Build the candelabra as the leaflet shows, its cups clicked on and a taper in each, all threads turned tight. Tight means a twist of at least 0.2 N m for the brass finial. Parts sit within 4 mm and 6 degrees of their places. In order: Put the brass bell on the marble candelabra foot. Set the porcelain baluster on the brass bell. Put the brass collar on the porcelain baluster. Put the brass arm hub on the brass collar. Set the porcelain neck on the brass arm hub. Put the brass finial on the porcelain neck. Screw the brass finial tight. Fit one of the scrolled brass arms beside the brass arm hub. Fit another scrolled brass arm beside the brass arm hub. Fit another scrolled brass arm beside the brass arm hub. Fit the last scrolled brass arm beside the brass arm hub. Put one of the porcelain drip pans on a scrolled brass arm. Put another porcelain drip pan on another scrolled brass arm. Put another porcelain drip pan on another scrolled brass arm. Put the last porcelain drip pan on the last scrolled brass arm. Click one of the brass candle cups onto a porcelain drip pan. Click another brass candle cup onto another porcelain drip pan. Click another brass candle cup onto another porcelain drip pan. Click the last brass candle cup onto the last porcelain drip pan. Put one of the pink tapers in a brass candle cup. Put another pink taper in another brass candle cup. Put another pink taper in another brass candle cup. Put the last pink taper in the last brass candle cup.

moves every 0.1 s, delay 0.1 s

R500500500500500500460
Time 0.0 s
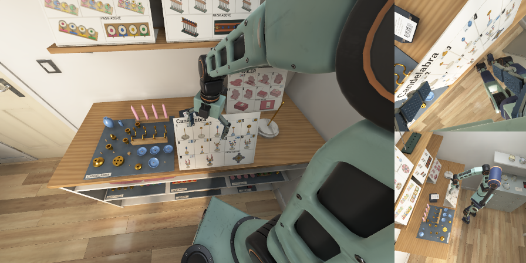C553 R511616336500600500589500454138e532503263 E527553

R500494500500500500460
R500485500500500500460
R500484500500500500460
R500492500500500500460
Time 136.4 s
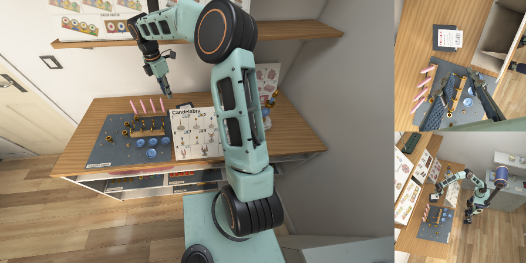C553 R460608389511599509566499425032e514524321 E493553

R458529491501482499500
R457529491501482500500e479518509
R457529491502482500500e480519508
R458528491502482500500
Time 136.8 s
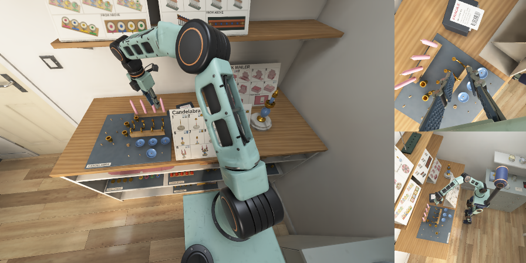C553 R442621385510599513584499446032e505531324 E493553

R456529491501481500500
R456530491501481500500
R457529491502482501500
R458528491502482501500
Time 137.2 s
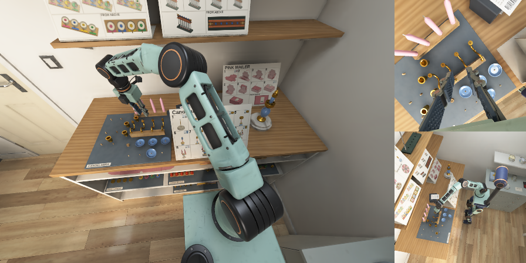C553 R422634381506598516596499473032e493542327 E493553

R458529491502482501500
R457530491502482501500
R462526492502484501500e478528499
R470520494501487501500
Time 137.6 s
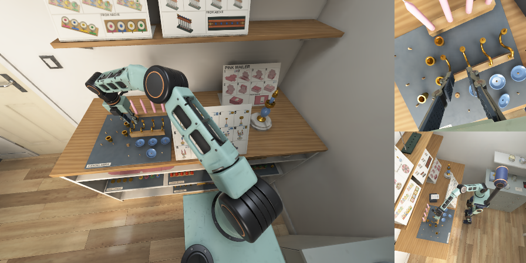C553 R403646377501598520600499499032e481553326 E493553

R482512496501492501500
R493505499
hold
hold
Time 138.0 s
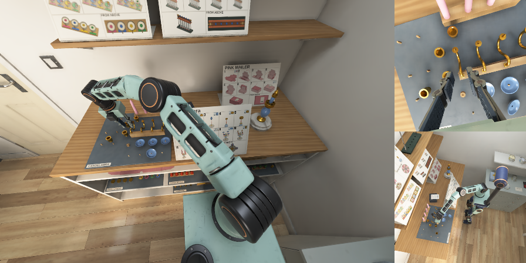C553 R396651376498598521600500509032e475561326 E493553

hold
R500510503500499500500
R499521505501499500500
R499526506
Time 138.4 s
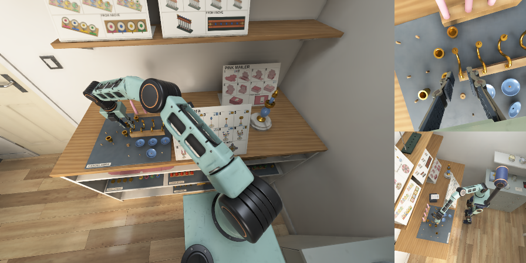C553 R397654377498598521599500510032e475562326 E493553

R499522505501500500500
R500518504
R500514502
R500508501
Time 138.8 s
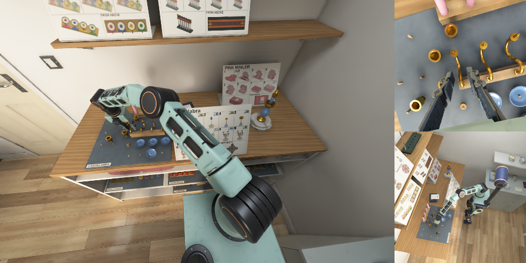C553 R396664379498598522599500510032e473568327 E493553

hold
hold
R500500500500500500468
hold
hold
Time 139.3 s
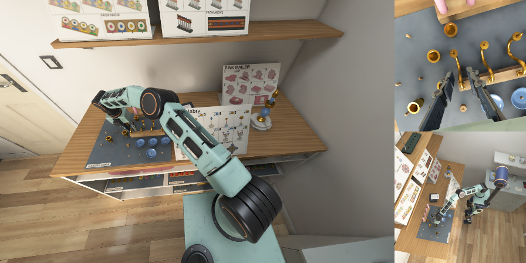C553 R396665379498598522599500510032e473569327 E493553

hold
hold
hold
hold
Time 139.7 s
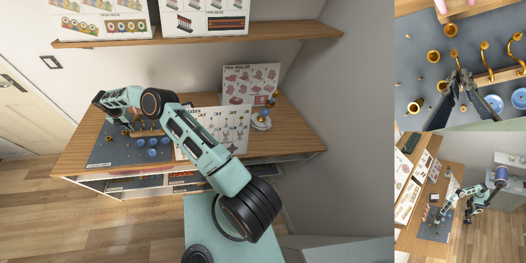C553 R396665379498598522599500510007e473569327 E493553

hold
R500492499
R501482500
R506469500500501500500
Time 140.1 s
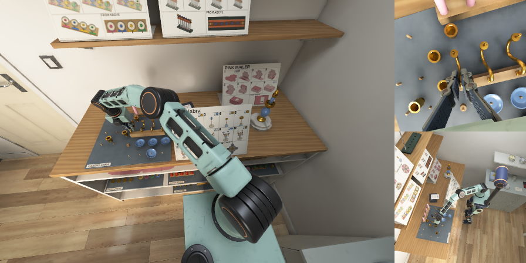C553 R397663379498598522599500510007e473569326 E493553

R513463501500503500500
R525460504500506500500e524466504
R535460505500508500500e531462505
R540462506500509500500
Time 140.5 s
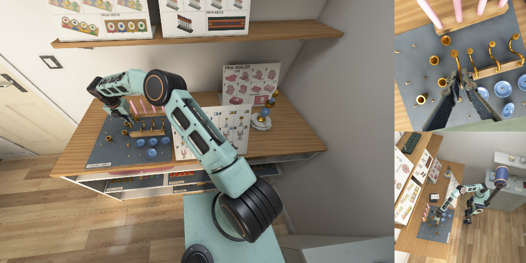C553 R405647380499597523600500504007e480556327 E493553

R541462505499509500500
R542464505499509499500
R543466505500509499500
R545468505500510499500
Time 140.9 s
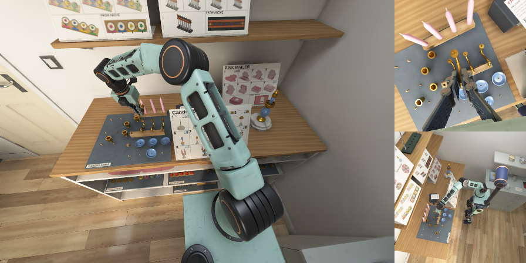C553 R422631382502597523600501491007e494540326 E493553

R547469505499510499500e532474491
R548471505499510499500e532476491
R549474504500510499500e530476487
R549476504500509499500
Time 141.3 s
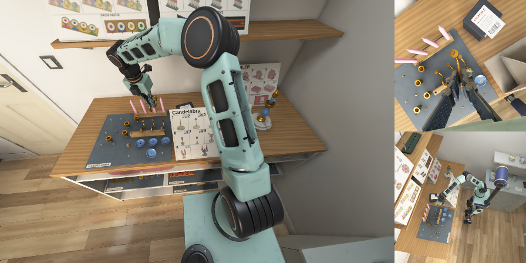C553 R443618384505597523597500476007e508527321 E493553

R551478504500509499500
R552480504499510500500
R552483504499510500500
R553485503500509499500
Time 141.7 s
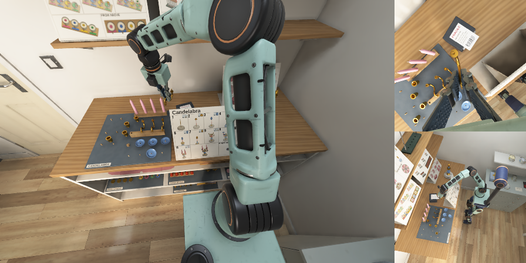C553 R465608385508597522593501462007e520517313 E493553

R554487503500509499500e522487482
R555490503500510499500e521489484
R555492503500509499500
R554494503500509499500
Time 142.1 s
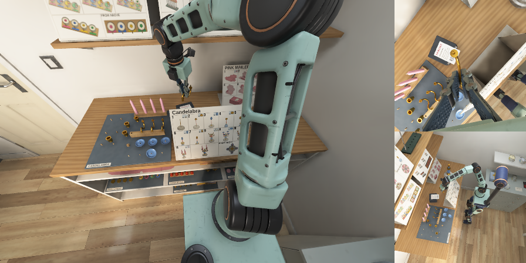C553 R489604386512597520586500449007e530511305 E493553

R554496502500509499500
R555497502500509499500
R556497502500509499500
R556498502500509499500
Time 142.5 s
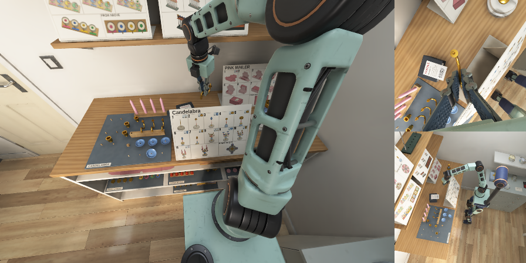C553 R513602387515597519579500438007e535507298 E493553

R555498502500509499500
R556498502500509499500e514500495
R556497502500509500500
R555497502500509500500
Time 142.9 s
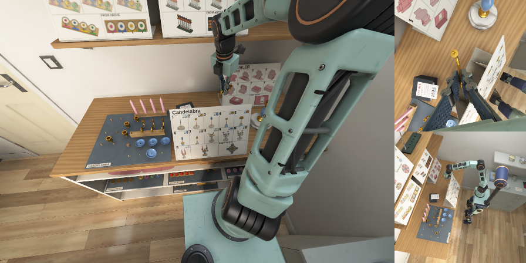C553 R538601387518597517570500428007e541506294 E493553

R555497502500509499500
R554498502500508499500
R555498502500508499500
R555498501500509499500
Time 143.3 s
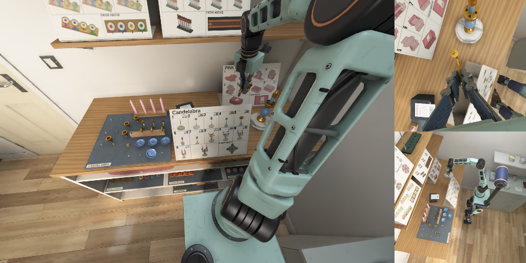C553 R562600388519597514560500420007e546507294 E493553

R554498502501509499500e518506505
R554498502501509499500
R555498502500509499500
R555498502500509499500
